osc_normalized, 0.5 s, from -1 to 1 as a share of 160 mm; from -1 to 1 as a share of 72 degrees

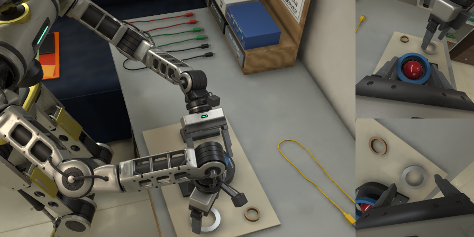R 581 -289 54, 0 0 -100, -29 -96 0, 100. L 579 -136 76, 37 -75 -55, -90 -44 0, 85. Base. Camera 603 -904 1055, -10 67 -74, 99 16 1

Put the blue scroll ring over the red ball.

[0.000, 0.000, 0.000, 0.000, 0.000, 0.000, -0.81, -0.001, 0.000, -0.114, 0.000, 0.000, 0.000, -0.42, 0.000, 0.000, 0.000]
